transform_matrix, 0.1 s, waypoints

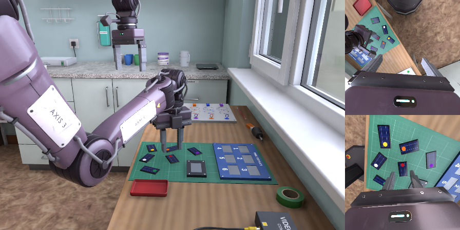R 547 -56 46, 0 0 -100, 93 -37 0, 41. L 540 147 270, -2 -7 -100, -13 99 -7, 110. Camera 40 -611 417, 64 70 -33, 74 -67 0
right matrix: 0.370 0.929 0.002 0.547 0.929 -0.370 -0.003 -0.056 -0.002 0.003 -1.000 0.046; gripper: 0.041
left matrix: -0.991 -0.131 -0.017 0.540 -0.129 0.989 -0.070 0.147 0.026 -0.067 -0.997 0.270; gripper: 0.110

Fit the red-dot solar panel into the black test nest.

right matrix: 0.359 0.933 0.005 0.547 0.933 -0.359 -0.007 -0.055 -0.005 0.007 -1.000 0.038
left matrix: -0.991 -0.131 -0.017 0.540 -0.130 0.989 -0.069 0.148 0.026 -0.066 -0.998 0.270
